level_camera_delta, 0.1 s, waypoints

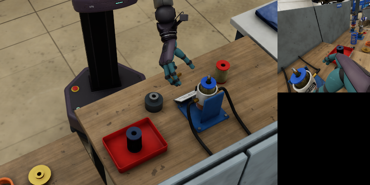R 147 1053 960, 60 67 -43, -59 1 -81, 86, tips 15 -4 125, 24 97 126, 7 97 125, -10 40 66, -21 39 60. Camera 1238, -2 77 64, 100 2 0

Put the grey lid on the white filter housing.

R438534515501508501505t500497500i500502500m500503500r500500500l500500500
